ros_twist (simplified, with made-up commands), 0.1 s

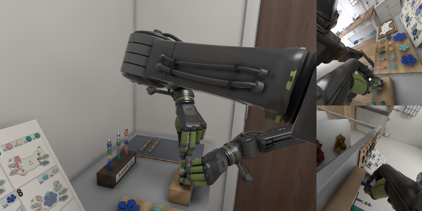R 429 278 70, 46 80 -37, -87 50 1, 0, tips 16 36 124, 16 57 125, 7 45 63, -10 43 56, -22 42 51. L 433 280 154, -1 1 -100, 100 -1 -1, 3, tips 16 -37 124, 24 -54 125, 6 -55 125, -10 -43 56, -22 -42 51. Base. Camera -65 479 404, 95 -22 -21, -22 -97 3

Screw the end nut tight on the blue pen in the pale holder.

right_twist: {linear: {x: 0.000, y: 0.000, z: 0.000}, angular: {x: 0.00, y: 0.00, z: 0.00}}
right_gripper: {position: 0.000}
right_thumb: {thumb_x: 0.000, thumb_y: 0.000, thumb_z: 0.000}
right_index: {index_x: 0.000, index_y: 0.000, index_z: 0.000}
right_middle: {middle_x: 0.000, middle_y: 0.000, middle_z: 0.000}
right_ring: {ring_x: 0.000, ring_y: 0.000, ring_z: 0.000}
right_little: {little_x: 0.000, little_y: 0.000, little_z: 0.000}
left_twist: {linear: {x: 0.000, y: 0.000, z: 0.000}, angular: {x: 0.00, y: 0.00, z: 0.00}}
left_gripper: {position: 0.000}
left_thumb: {thumb_x: 0.000, thumb_y: 0.050, thumb_z: 0.010}
left_index: {index_x: 0.000, index_y: -0.020, index_z: 0.000}
left_middle: {middle_x: 0.003, middle_y: -0.022, middle_z: 0.012}
left_ring: {ring_x: 0.000, ring_y: 0.000, ring_z: 0.000}
left_little: {little_x: 0.000, little_y: 0.000, little_z: 0.000}
cmd_vel: {linear: {x: 0.000, y: 0.000}, angular: {z: 0.00}}
